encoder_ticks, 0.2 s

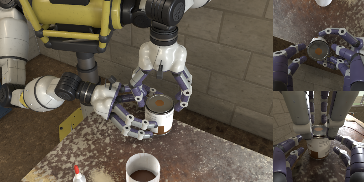R joints 51 -11 -55 90 -119 49 -108, 574 480 59, 3 97 -24, 100 -3 0, 131, tips 29 -78 235, 29 78 235, -29 78 235, -29 -77 235. L joints -15 133 23 110 -51 78 -59, 576 505 142, 0 1 -100, 1 -100 -1, 103, tips 29 64 235, 29 -64 235, -29 -64 235, -29 65 235. Torso joints 401. Camera 1295 553 779, -75 -14 -64, -18 98 -1
2625,1926,1425,3077,696,2607,821,131,29,-78,235,29,78,235,-29,78,235,-29,-77,235,1878,3564,2314,3296,1472,2939,1380,103,29,64,235,29,-64,235,-29,-64,235,-29,65,235,401

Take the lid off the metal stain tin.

2624,1914,1418,3061,683,2595,824,131,29,-78,235,29,78,235,-29,78,235,-29,-78,235,1876,3559,2310,3304,1465,2928,1383,104,29,65,235,29,-65,235,-29,-65,235,-29,65,235,401
